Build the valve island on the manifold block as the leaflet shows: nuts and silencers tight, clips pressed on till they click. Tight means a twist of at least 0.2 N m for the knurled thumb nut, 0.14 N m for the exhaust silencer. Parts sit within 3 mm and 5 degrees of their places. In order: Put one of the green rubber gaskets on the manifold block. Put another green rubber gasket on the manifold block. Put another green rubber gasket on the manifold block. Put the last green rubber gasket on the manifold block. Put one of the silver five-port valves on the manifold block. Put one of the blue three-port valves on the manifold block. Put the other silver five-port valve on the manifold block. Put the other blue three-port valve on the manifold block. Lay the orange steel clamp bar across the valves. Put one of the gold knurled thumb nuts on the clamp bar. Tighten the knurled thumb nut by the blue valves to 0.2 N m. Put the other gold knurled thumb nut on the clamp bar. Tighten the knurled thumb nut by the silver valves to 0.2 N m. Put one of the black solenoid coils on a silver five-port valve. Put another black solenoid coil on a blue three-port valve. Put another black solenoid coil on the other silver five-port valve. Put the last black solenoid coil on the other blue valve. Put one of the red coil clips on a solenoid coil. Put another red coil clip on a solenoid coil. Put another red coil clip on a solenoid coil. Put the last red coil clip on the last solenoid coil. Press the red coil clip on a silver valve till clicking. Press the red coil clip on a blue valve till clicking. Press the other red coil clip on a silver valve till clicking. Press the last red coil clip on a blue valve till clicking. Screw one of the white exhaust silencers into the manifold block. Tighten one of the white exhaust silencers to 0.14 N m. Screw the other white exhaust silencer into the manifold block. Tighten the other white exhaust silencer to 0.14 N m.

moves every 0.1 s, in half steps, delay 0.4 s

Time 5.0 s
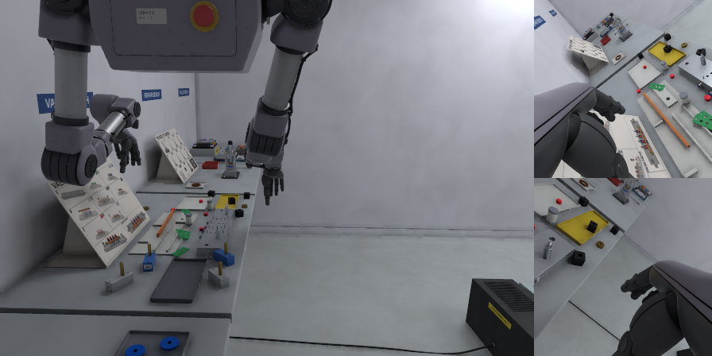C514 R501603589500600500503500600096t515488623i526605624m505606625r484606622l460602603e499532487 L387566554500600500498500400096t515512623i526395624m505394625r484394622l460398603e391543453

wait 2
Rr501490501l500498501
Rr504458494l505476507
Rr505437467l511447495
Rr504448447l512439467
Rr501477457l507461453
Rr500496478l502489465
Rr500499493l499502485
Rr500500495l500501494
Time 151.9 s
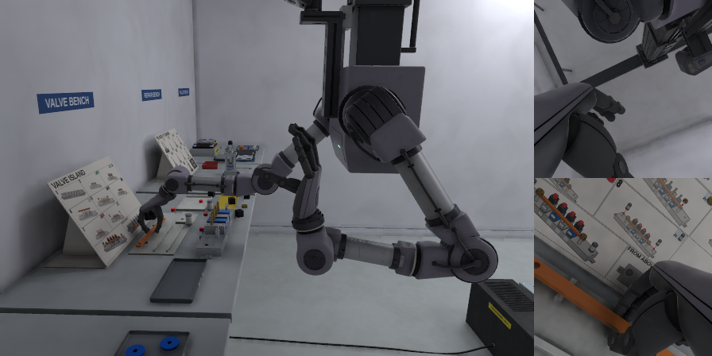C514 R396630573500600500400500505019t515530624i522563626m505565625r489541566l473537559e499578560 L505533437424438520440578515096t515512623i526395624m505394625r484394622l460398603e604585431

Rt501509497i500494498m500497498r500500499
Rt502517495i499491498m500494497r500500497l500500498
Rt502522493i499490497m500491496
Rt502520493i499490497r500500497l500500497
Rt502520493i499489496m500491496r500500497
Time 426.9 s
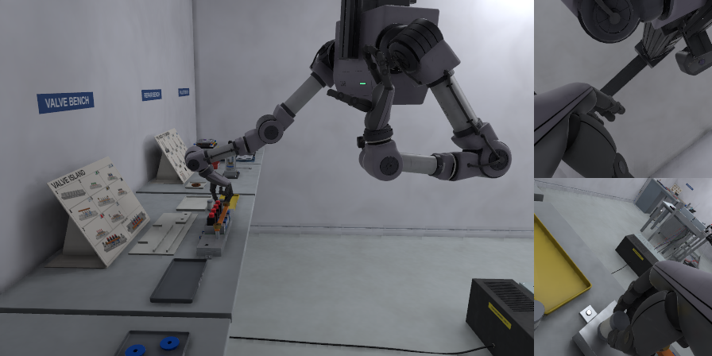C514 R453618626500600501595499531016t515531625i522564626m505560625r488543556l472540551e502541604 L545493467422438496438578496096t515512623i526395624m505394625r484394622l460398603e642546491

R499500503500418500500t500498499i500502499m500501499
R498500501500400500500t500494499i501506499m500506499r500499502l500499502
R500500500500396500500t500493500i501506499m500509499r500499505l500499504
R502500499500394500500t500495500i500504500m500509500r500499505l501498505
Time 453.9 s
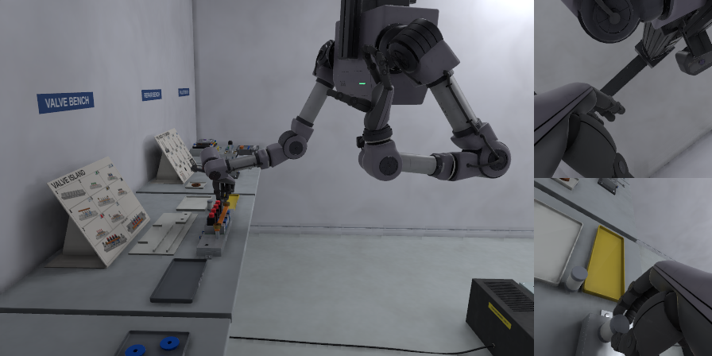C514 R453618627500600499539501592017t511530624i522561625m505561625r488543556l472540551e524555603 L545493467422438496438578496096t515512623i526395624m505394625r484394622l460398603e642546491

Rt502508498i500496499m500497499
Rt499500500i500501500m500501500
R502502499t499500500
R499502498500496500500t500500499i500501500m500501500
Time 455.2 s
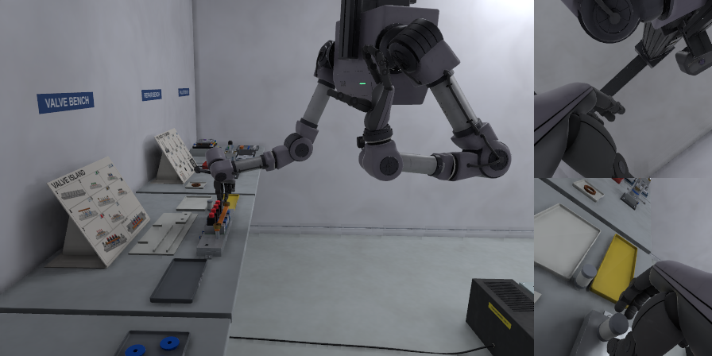C514 R453618626501600500517500599034t513522624i523571625m505570625r488542559l473538554e529557604 L545493467422438496438578496096t515512623i526395624m505394625r484394622l460398603e642546491

Rt501504500i500496500m500495500
R497500499i500495500
R498500501499500503500i500495500m500495500
Rt500503500i500495500m500495500
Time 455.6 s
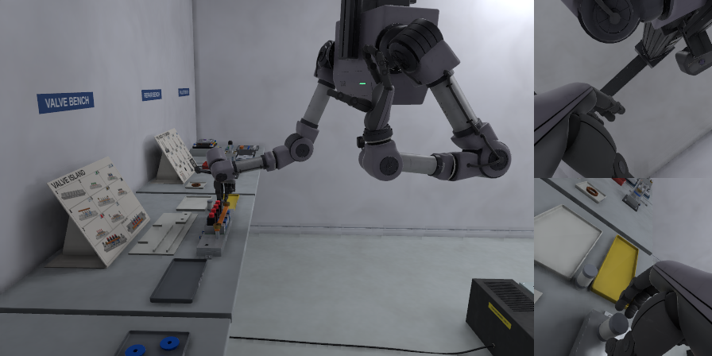C514 R453618626500600500517500599034t514522624i523572625m505571625r489541565l473538559e530557604 L545493467422438496438578496096t515512623i526395624m505394625r484394622l460398603e642546491

R503500501500500500500i500495500m500495500
R500500500t500503500i500495500m500495500
Rt500503500i500499500m500495500
Ri500497499m500498499
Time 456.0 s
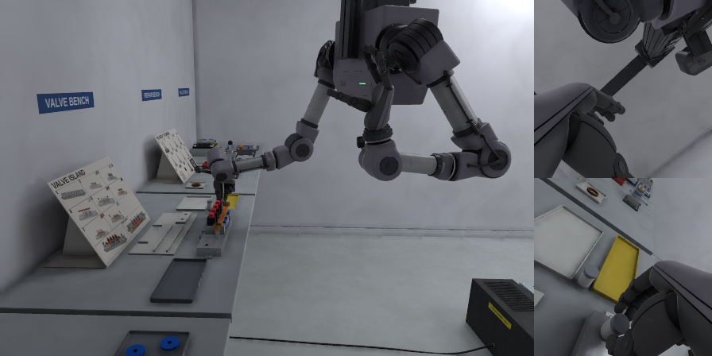C514 R453618626499600499517501599025t515526624i522567625m505565625r489540566l473538559e530557604 L545493467422438496438578496096t515512623i526395624m505394625r484394622l460398603e642546491

Rt501514496i499492497m500494497r500500497l500500499
R500500500500502500500t502523492i499487496m500490495l500500497
R500500500500508500500t502519494i499490497m500491496r500500497
R500500500500518500500t502519494i499489497m500490496r500500497
R500500500500536500500r500500497l500500498
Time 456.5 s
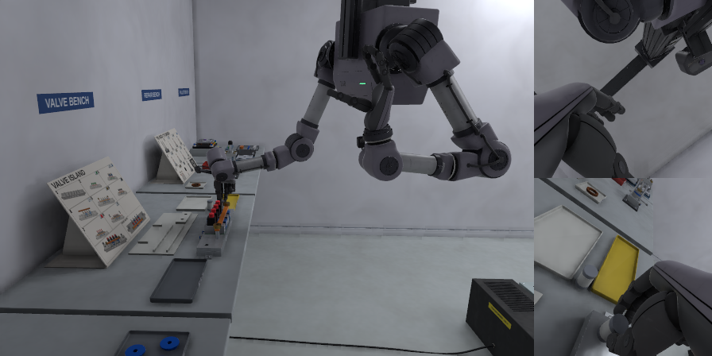C514 R453618627500600500517500599020t515527624i522563625m505561626r489540566l473538559e530558604 L545493467422438496438578496096t515512623i526395624m505394625r484394622l460398603e642546491

R500500500500552500500r500500497l500500498
R500500500499558498500t504521493i499488496m500489495r500500497l500500498
R502500499499558498500t507524491i499487495m500487494l500501498
R504500498499558498500t509527490i499487495m500486493r500501497l500501498
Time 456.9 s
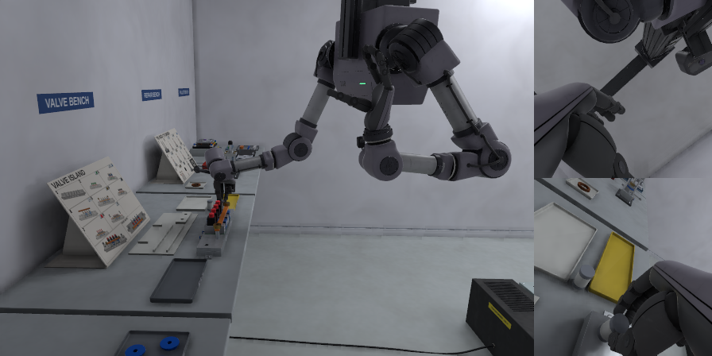C514 R453618626499600500526501596017t514529624i522562625m505560625r489540562l473538556e528557603 L545493467422438496438578496096t515512623i526395624m505394625r484394622l460398603e642546491

R504500498499554498500t511527490l500501498
R503498496499540498500l500501498
R502498499500524500500t512527490m500488494r500501499
R500498500500512500500
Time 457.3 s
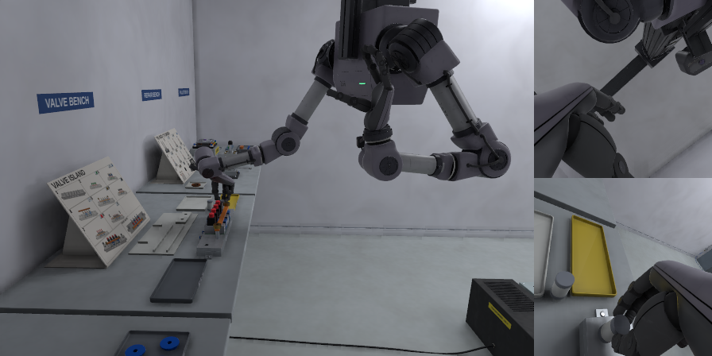C514 R453618627499600500564501577016t510530623i522561625m505561625r489540559l473538554e517552603 L545493467422438496438578496096t515512623i526395624m505394625r484394622l460398603e642546491

hold
Rt512527490i499485495m500492497r500501499l500501499
hold
Rt509520493i499488496m500494497
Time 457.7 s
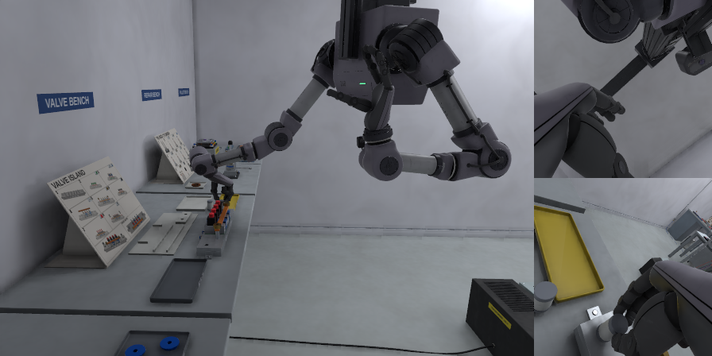C514 R454618626500600500582500558015t510530623i522562625m505558624r488541557l472539551e510547603 L545493467422438496438578496096t515512623i526395624m505394625r484394622l460398603e642546491

R497500504t503507499i500496499m500498499l500500501
R495500503t500499500i500500499m500500499r500499501l500499501
Rt500499500i500501500m500501500
R496500502498494501500
R496500502500476500500t501499500i500501500m500501500
R496500502501456502500t501497500i500502500m500502500
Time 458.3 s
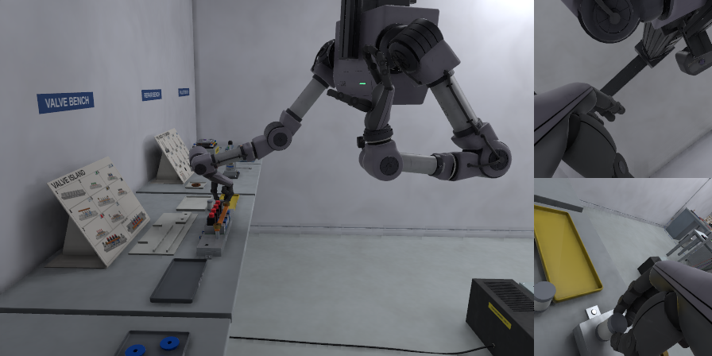C514 R454618626500600500582500557016t511529624i522563625m505558624r488543556l472540551e510547603 L545493467422438496438578496096t515512623i526395624m505394625r484394622l460398603e642546491

R496500502501438502500t502493500i501506500m500510500r500499503l500499502
R496500502501428502500t503494500i501508499m500512500r500499505l500499505
R499500498500422500500t503497501i500505500m500512501r500499505
R502500499500422500500i500501500m500504501r500499506l500499505
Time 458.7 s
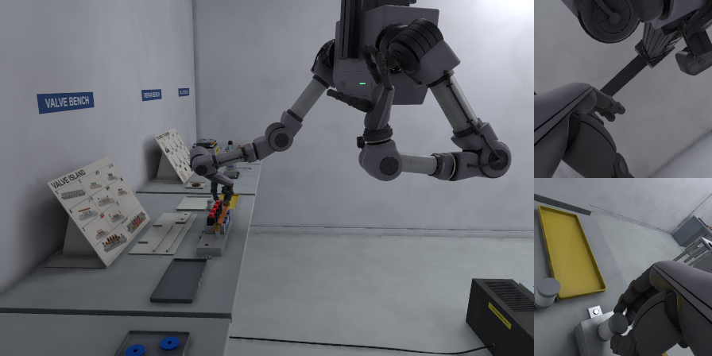C514 R453618626500600499575500567020t511528624i522565625m505560624r488542556l472539551e511548603 L545493467422438496438578496096t515512623i526395624m505394625r484394622l460398603e642546491

R503500501501438502500m500500501
R502500499501454502500r500500503l500499503
R501500497501474502500r500500502
R500500500m500499500l500500501
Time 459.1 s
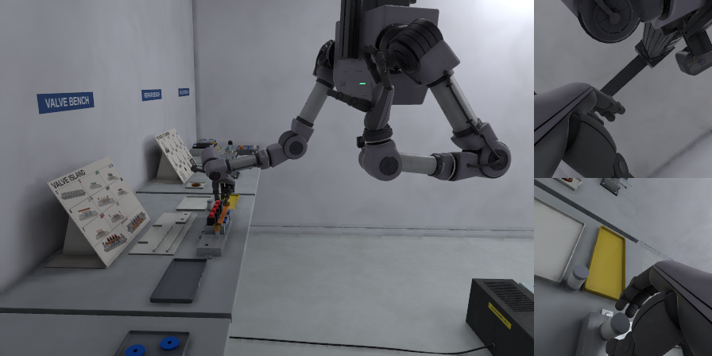C514 R453618626501600499529501596036t514522624i523572625m505573625r489540562l473538556e524555603 L545493467422438496438578496096t515512623i526395624m505394625r484394622l460398603e642546491

R500502500498498501500
hold
R500500500500500500500
Rt501503500i500499500m500498500
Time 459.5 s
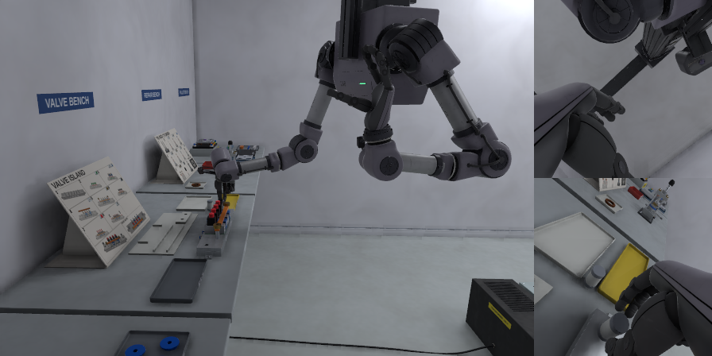C514 R453618626500600500501500600034t514522625i523571625m505572625r489540566l473537559e534559605 L545493467422438496438578496096t515512623i526395624m505394625r484394622l460398603e642546491

R500500500500502500500t501506500i500495500m500495500
R501500502502502499500
Rt500506500i500495500m500495500
Rt500505500i500495500m500495500
R501500502t500500499i500495500m500495500
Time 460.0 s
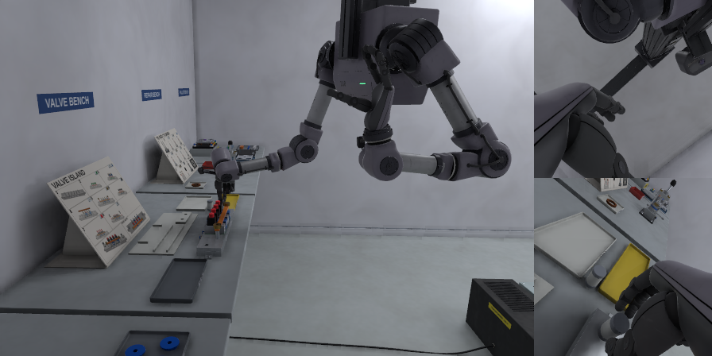C514 R453618626500600500500500600033t515523625i523571625m505571625r489540566l473537560e535559605 L545493467422438496438578496096t515512623i526395624m505394625r484394622l460398603e642546491

Ri500499500m500495500
Rt500508498i500498499m500498499
Rt501520495i499493498m500495497r500501498l500500498
R500500500t503530490i499488496m500491495r500500497
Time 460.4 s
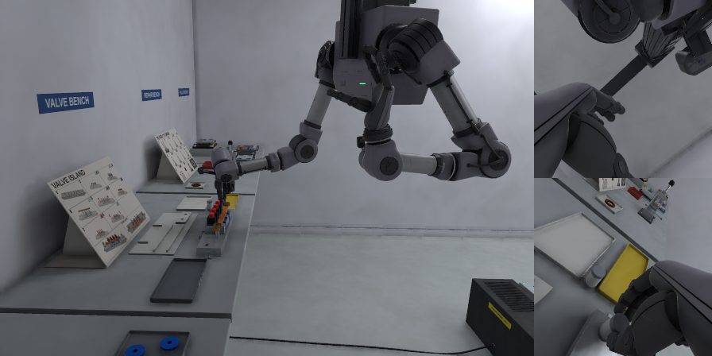C514 R453618626500600500501500600021t515529625i522565625m505564625r489540566l473537560e534559605 L545493467422438496438578496096t515512623i526395624m505394625r484394622l460398603e642546491

R501500502500504500500t503530488i499486495m500488494l500500497
R501500502500514500500t504529489r500500497
R500500504500526500500r500500497l500500498
R502500504500538500500l500500498
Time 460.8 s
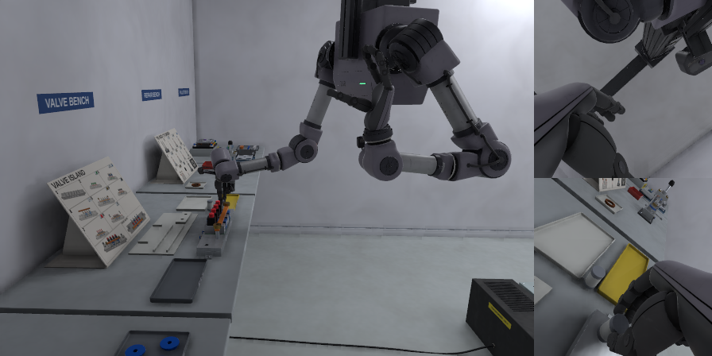C514 R453618626500600500501500600019t515529624i522564625m505562625r489540566l473537559e534559605 L545493467422438496438578496096t515512623i526395624m505394625r484394622l460398603e642546491

R502500504500548500500t506529489r500500497l500500498
R504500503499554498500
R503500501501554497500t509529489r500501497l500501498
R504500500501552497500
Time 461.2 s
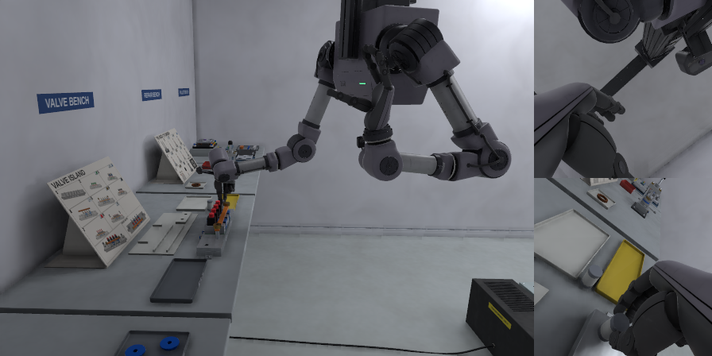C514 R453618626500600500511500599017t513531624i522563625m505562625r489540562l473537556e531558604 L545493467422438496438578496096t515512623i526395624m505394625r484394622l460398603e642546491

R504498500500552500500t513529489i499488496r500501498l500501498
R503498501500554500500
R501498502500556500500
R497498504500554500500t513528489i499486495m500494498r500501499l500501499
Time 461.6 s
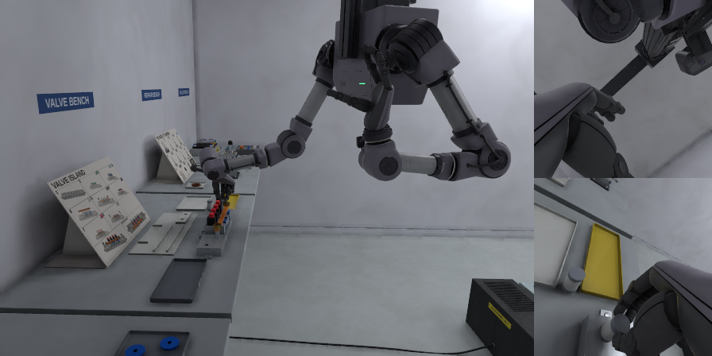C514 R453618626500600500547500588016t509531624i522562625m505562625r489540559l473538554e521554602 L545493467422438496438578496096t515512623i526395624m505394625r484394622l460398603e642546491

R497498506500552500500
R496498509500540500500t514526489i499484494m500498500r500501499l500501499
R497496511502526499500
R498496513502514499500t515525489i498482493m500501500r500501500
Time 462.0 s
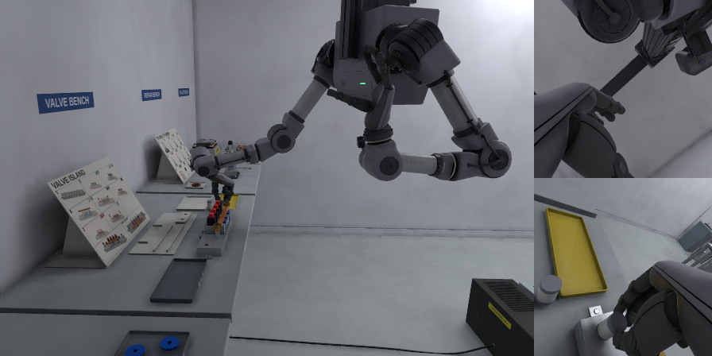C514 R454618625500600500577500563012t510533624i522563625m505556622r488541557l473539552e512548602 L545493467422438496438578496096t515512623i526395624m505394625r484394622l460398603e642546491

hold
hold
Rt511518493i499488496m500497498
Rt504506499i500496499m500499500
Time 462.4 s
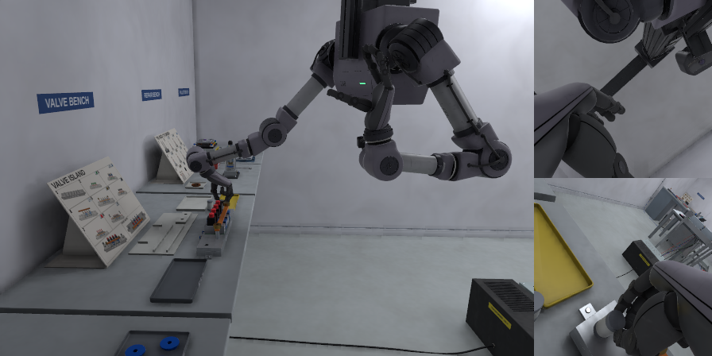C514 R454618625500600500593500538009t510535623i522564625m505554622r488542556l472540551e505543603 L545493466422438496438578496096t515512623i526395624m505394625r484394622l460398603e642546491

Rt499500500i500501500m500501501
Rt500499500
Ri500501500m500503501
R497498511501500502500t503500500i500501500
Rt503499500i500503500m500506501
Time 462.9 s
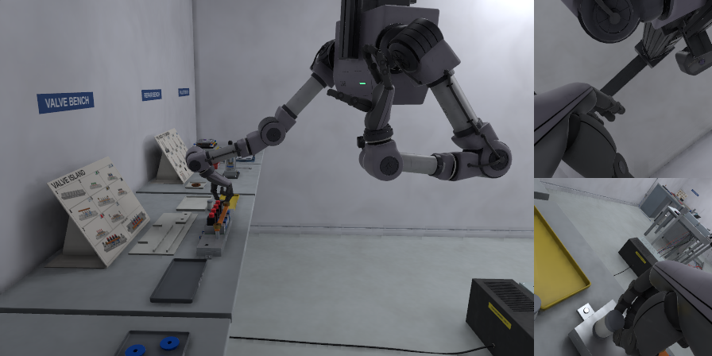C514 R454618625501600499593499536009t510535623i522564625m505553621r488543556l472540551e504542604 L545493466422438496438578496096t515512623i526395624m505394625r484394622l460398603e642546491

Rt505493500i501507500m500512502r500498503l500499502
Rt507490500i501507500m500518503r500498506l500499504
Rt508491500i500504500m500516502r500497507l500499505
Rt506495500m500506501r500499506l500499505
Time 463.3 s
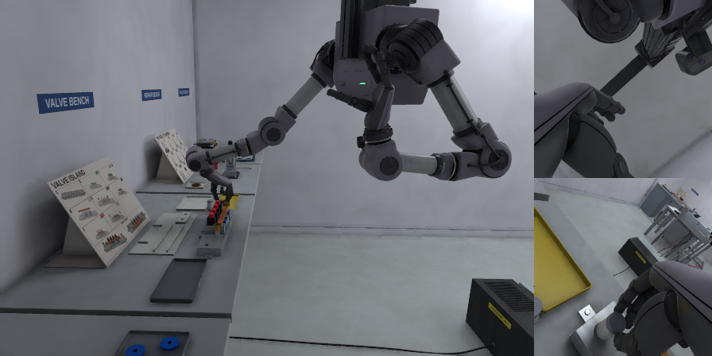C514 R454618625501600500594500535013t508532623i522565625m505554622r488543556l472540551e504542604 L545493467422438496438578496096t515512623i526395624m505394625r484394622l460398603e642546491

Rt501500501i500499500m500499501r500499504l500499504
Rt499502501l500499503
Ri500499500
R499498498r500500501l500500501
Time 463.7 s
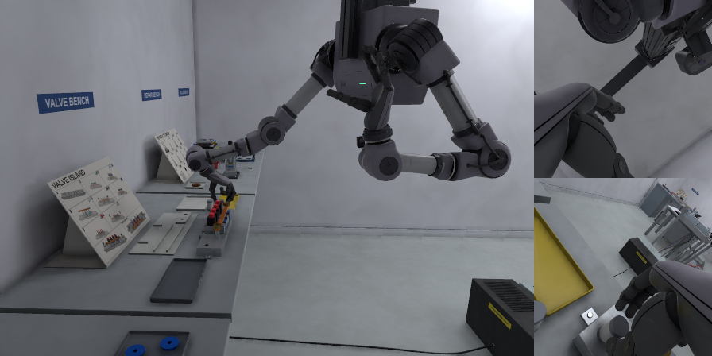C514 R454618627500600500594500535036t516522624i523572625m505573625r489540562l473539555e504542604 L545493467422438496438578496096t515512623i526395624m505394625r484394622l460398603e642546491

R500486500500494500500
R498474501500486500500
R498474501500476500500
R496478502500468500500
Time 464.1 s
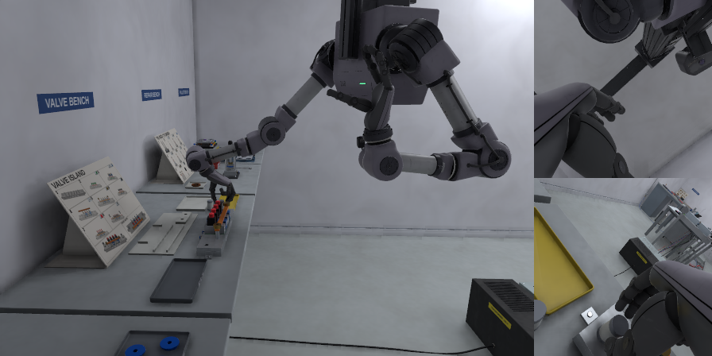C514 R453618627500600500594500535033t515523624i523571625m505570625r489540565l473537559e504542604 L545493467422438496438578496096t515512623i526395624m505394625r484394622l460398603e642546491

R500482509500466500500
R505484518500464500500
R515488531500464500500
R521490543500464500500
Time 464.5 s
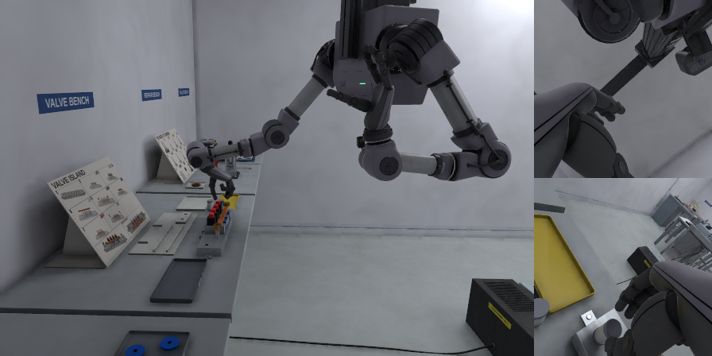C514 R453613627500600500588500548033t515523625i523571625m505570625r489540566l473538559e508545605 L545493467422438496438578496096t515512623i526395624m505394625r484394622l460398603e642546491

R525490550500464500500
R528492551500466500500
R528492551500466500500
R529490553500464500500
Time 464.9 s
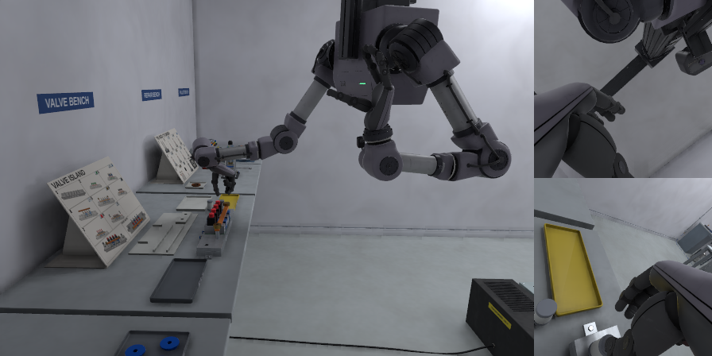C514 R455610632500600500571500570033t515523625i523571625m505570625r489540566l473538559e516550607 L545493467422438496438578496096t515512623i526395624m505394625r484394622l460398603e642546491

R528490551500464500500
R527492549500466500500
R527492549501466502500
R529492553501464502500
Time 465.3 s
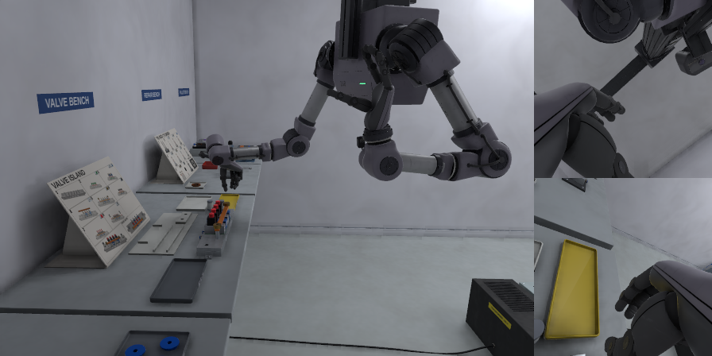C514 R461607643500600499550500587033t515523625i523571625m505570625r489540566l473538559e528555617 L545493467422438496438578496096t515512623i526395624m505394625r484394622l460398603e642546491

R529490553500464500500
R526490552500466500500
R526490552500464500500
R528490551500466500500
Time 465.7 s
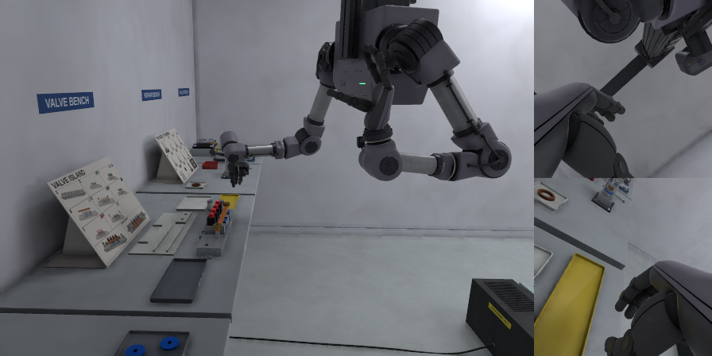C514 R467605654500600500524500597033t515523625i523571625m505570625r489540566l473538559e541555630 L545493467422438496438578496096t515512623i526395624m505394625r484394622l460398603e642546491

R523492542500470500500
R516494530500478500500
R510496515498488501500
hold
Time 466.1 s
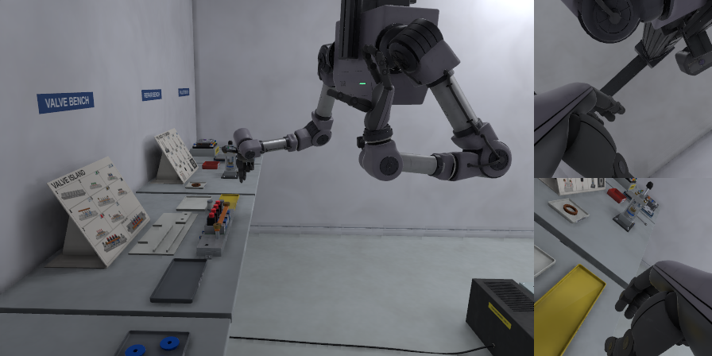C514 R473603666500600500497500600033t515523625i523571625m505570625r489540566l473538559e554549647 L545493467422438496438578496096t515512623i526395624m505394625r484394622l460398603e642546490

hold
hold
B501499501
B501497510
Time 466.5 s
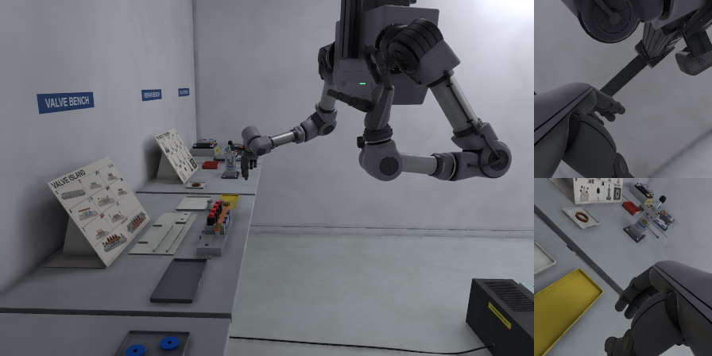C514 R476602671500600500483500599033t515523625i523571625m505570625r489540566l473538559e560539660 L545493467422438496438578496096t515512623i526395624m505394625r484394622l460398603e642546491

R498500501 B501493526
B502488543
B503484555
B504482562
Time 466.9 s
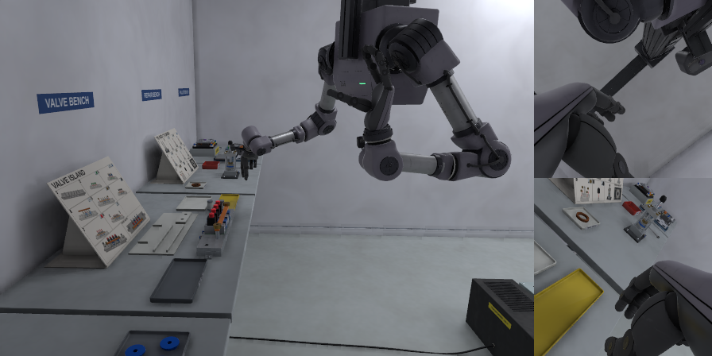C514 R475602671500600500483500599033t515523625i523571625m505570625r489540566l473538559e560539661 L545493467422438496438578496096t515512623i526395624m505394625r484394622l460398603e642546491

B504483562
B503485554
B502488541
B501493525
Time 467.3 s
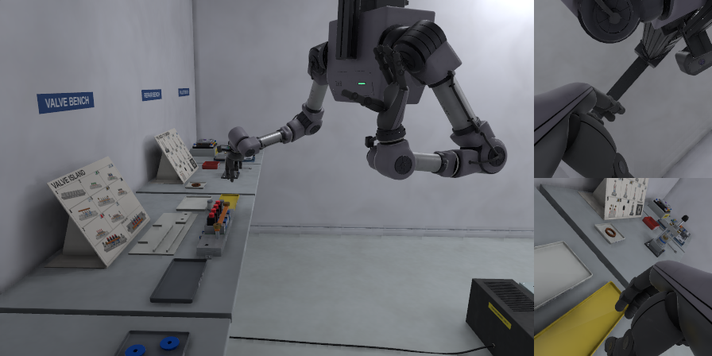C514 R457602660500600500470500595033t515523625i523571625m505570625r489540566l473538559e545539661 L554493467423438485439578487096t515512623i526395624m505394625r484394622l460398603e646546502

hold
hold
hold
hold
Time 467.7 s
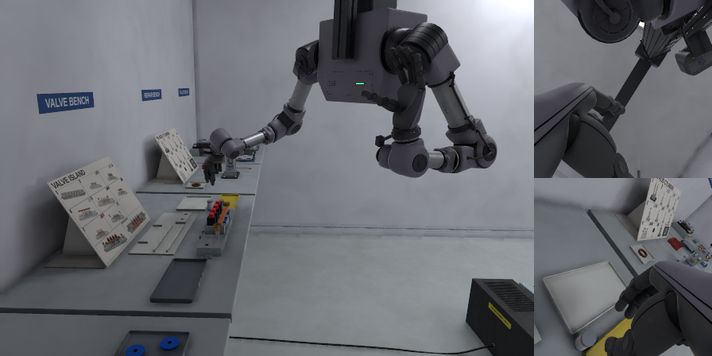C514 R439602645500600500456500590033t515523625i523571625m505570625r489540566l473538559e524539659 L564493469426438473442578478096t515512623i526395624m505394625r484394622l460398603e650546519

hold
hold
R498526501
R499552503
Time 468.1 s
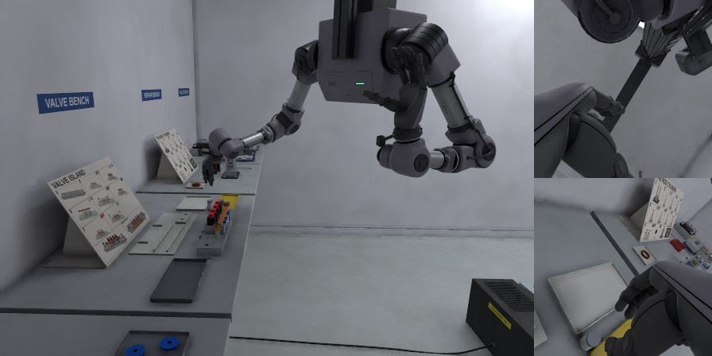C514 R438602644500600500456500590033t515523625i523571625m505570625r489540566l473538559e522539659 L565493469426438473442578478096t515512623i526395624m505394625r484394622l460398603e650546520

R501562502
R499560503
R498556501
R500550500
R500538500
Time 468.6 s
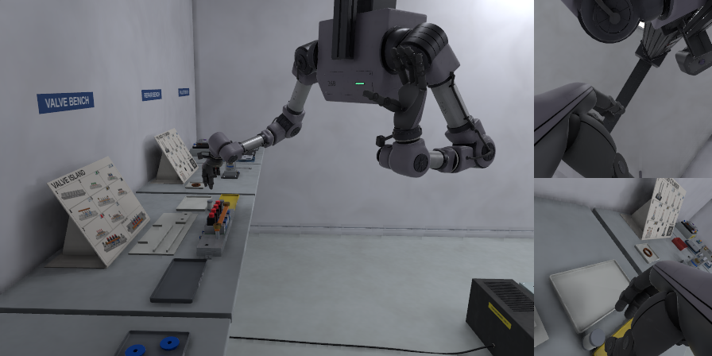C514 R438608644500600500456501590033t515523625i523571625m505570625r489540566l473538559e524543655 L565493469426438473442578478096t515512623i526395624m505394625r484394622l460398603e650546521

R500526500
R500512500
hold
hold
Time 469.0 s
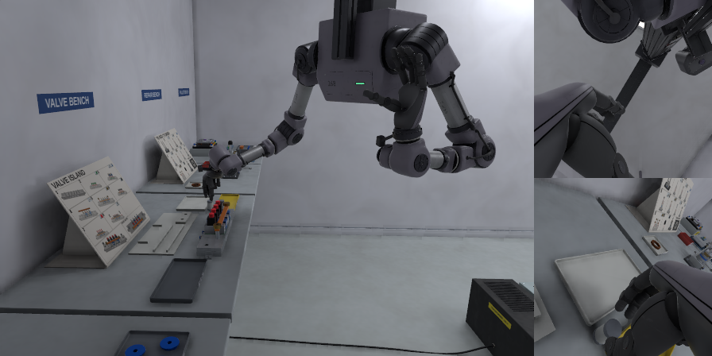C514 R438620645500600500456500590033t515523625i523571625m505570625r489540566l473538559e525549647 L565493469427438473442578478096t515512623i526395624m505394625r484394622l460398603e650546521

hold
hold
hold
R501500502
